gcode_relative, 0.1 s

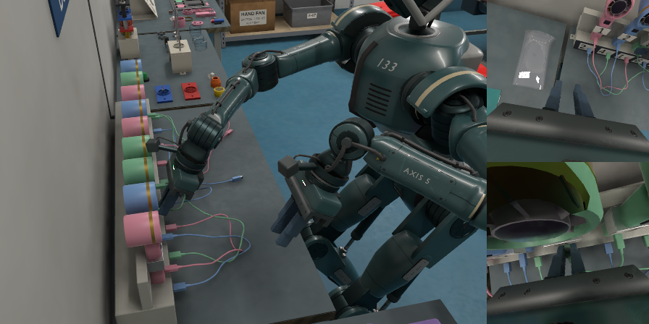R 631 91 101, 50 0 -87, 1 -100 0, 11. L 436 351 220, 52 0 -86, 0 -100 0, 23. Base. Camera 627 926 791, -17 -80 -57, -98 22 -1

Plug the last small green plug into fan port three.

T1 G91 G1 X0.0 Y0.0 Z0.0 A0.0 B0.0 C-0.4 S5.6
